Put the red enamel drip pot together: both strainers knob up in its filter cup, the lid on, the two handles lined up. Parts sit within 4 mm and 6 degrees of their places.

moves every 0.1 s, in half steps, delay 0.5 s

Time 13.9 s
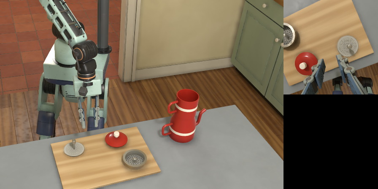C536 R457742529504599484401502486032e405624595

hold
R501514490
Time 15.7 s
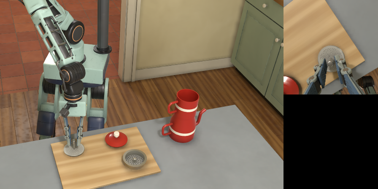C536 R449756522500599486400500496013e404632584

R501476501
R507450501
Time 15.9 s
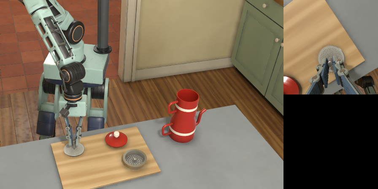C536 R449756522500599486400500496012e404632584

R527434509
R553430517
R574434523
R584444527
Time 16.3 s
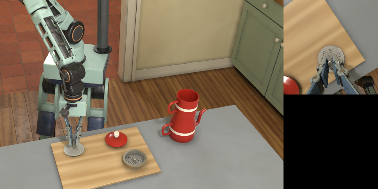C536 R449756522500599486400500496012e404631585

R586450528
R589450528
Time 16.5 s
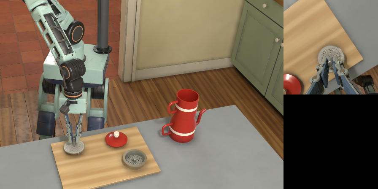C536 R452747523501599486400500496012e405628588

R589450528
R589450528
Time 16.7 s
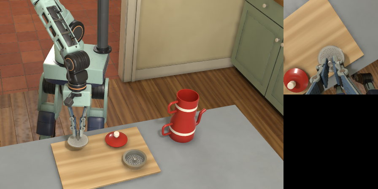C536 R457741524500599486400500496012e409625591

R590448530
R590448530
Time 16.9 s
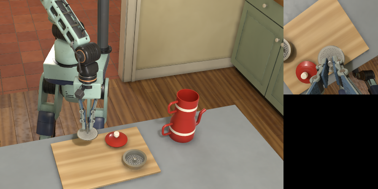C536 R469734528500599486400500496012e413623592

R589450528
R589450528
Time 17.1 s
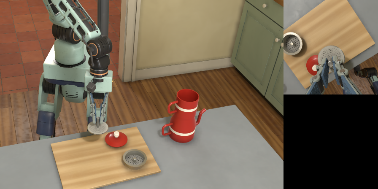C536 R476730531500599486400500496012e418622593

R589450528
R591450528500496500500
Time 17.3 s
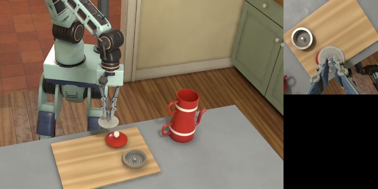C536 R486724534500599486400500496012e422622593

R590456530501488501500
R589464528503478503500
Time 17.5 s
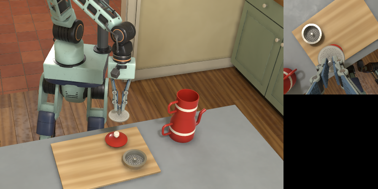C536 R498717538500599486400500497012e427622592

R581474527504470504500
R571484523504466504500
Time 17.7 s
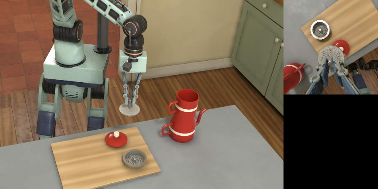C536 R508712541500599486400500497012e432622591

R560490521504464504500
R553494517503464503500
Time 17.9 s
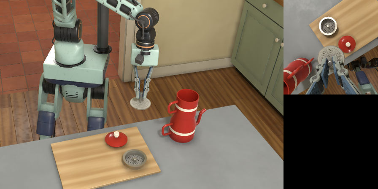C536 R515708543500599486400499494012e438624589

R549498515504464501500
R543500516504464504500
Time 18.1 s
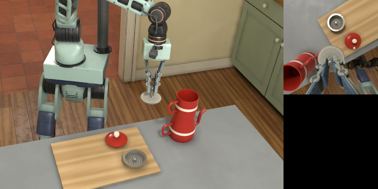C536 R527704547499599488402497482012e444628585

R540500513504464504500
R540502513504464504500
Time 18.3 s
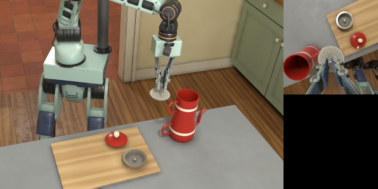C536 R532703549499599489404496472012e450631583

R537502513504466504500
R536502512504468504500
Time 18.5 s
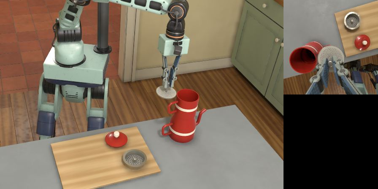C536 R537702551499600491409495459012e454634581

R527500509503476503500
R517500505501484501500
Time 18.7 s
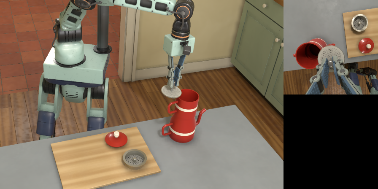C536 R542702553498600493415495447012e459637580

R507500504500492500500
Re503506494
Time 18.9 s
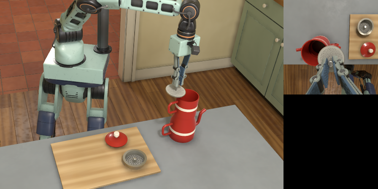C536 R546702554498600494423494436012e464640579

R500500500
hold
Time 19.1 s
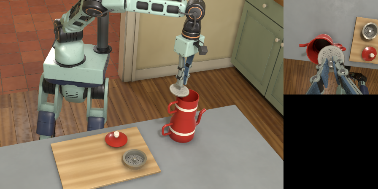C536 R550703555497600496431495428012e468643579

R504500498
R520506497
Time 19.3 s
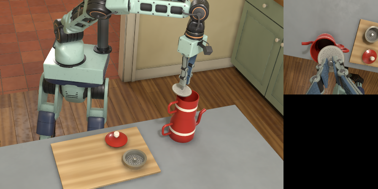C536 R551702556496600496435494424012e469643579

R534516493
R531522493
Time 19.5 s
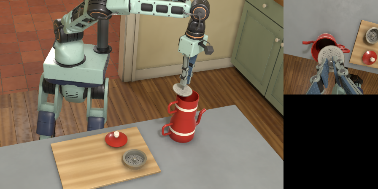C536 R552703556496600496435494424012e469644578

R517520497
R507520498
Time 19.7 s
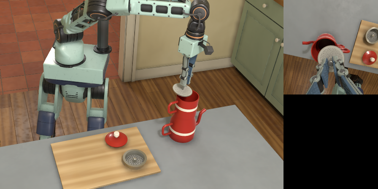C536 R551703556496600496435494424012e469644578

R501522499498500496500
R497532500497500489500
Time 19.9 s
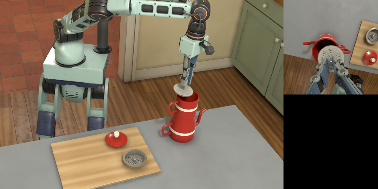C536 R555704555496600496435495424012e473647578

R490540502497500483500
R489550503495500482500
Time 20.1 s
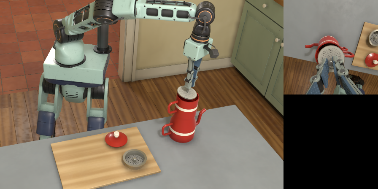C536 R557706555496600496435494424012e475649578

R492556503497500486500
R494554503500500492500
